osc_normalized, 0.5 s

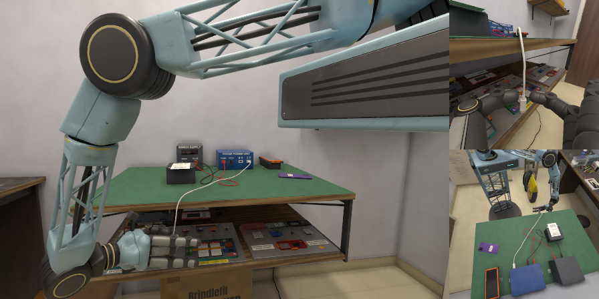R 547 340 723, 44 -89 -12, -90 -44 -5, 18, tips 0 -22 158, 30 122 159, 0 19 160, -30 122 159. Camera -81 423 1076, 92 -38 -12, -38 -92 1

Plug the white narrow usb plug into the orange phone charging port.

[0.009, -0.012, 0.008, 0.000, 0.000, 0.000, 0.88, 0.000, 0.033, 0.000, 0.000, -0.003, 0.009, 0.000, -0.027, -0.001, 0.000, 0.000, 0.000]
